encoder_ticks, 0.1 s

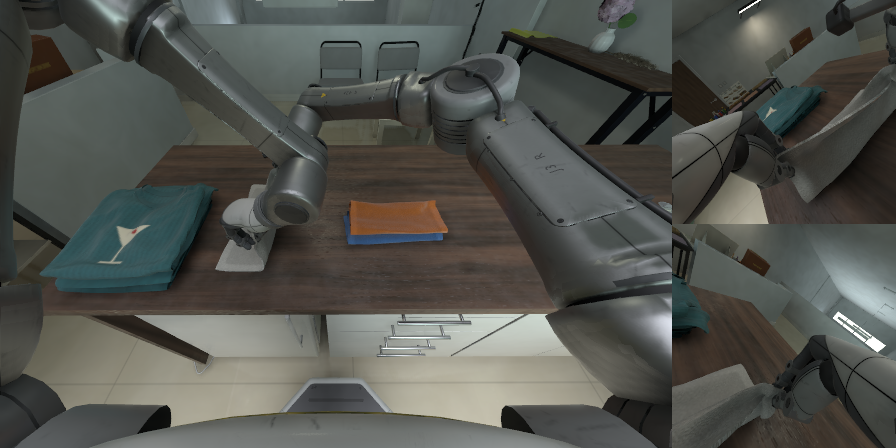R joints 99 19 -97 60 -101 31 -134, 742 182 959, 16 16 -97, 83 52 22, 0, tips 16 36 133, 26 51 135, 7 51 136, -11 51 132. L joints 122 37 -120 123 -86 88 -9, 447 187 978, 9 15 -98, -26 -95 -17, 0, tips 18 -45 134, 27 -54 136, 5 -50 134, -11 -51 131. Torso joints 683. Base. Head 0 49. Camera 135 1 1379, 66 0 -75, 0 -100 0
3180,2261,947,2725,898,2401,519,0,16,36,133,26,51,135,7,51,136,-11,51,132,3434,2471,677,3443,1075,3054,1948,0,18,-45,134,27,-54,136,5,-50,134,-11,-51,131,683,0,0,2048,2048,2602

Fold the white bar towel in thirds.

3166,2274,941,2737,894,2394,515,0,21,74,114,17,29,123,5,40,128,-11,51,132,3412,2409,683,3414,1078,3063,1986,0,23,-84,111,18,-30,123,5,-40,128,-11,-51,131,683,0,0,2048,2049,2601
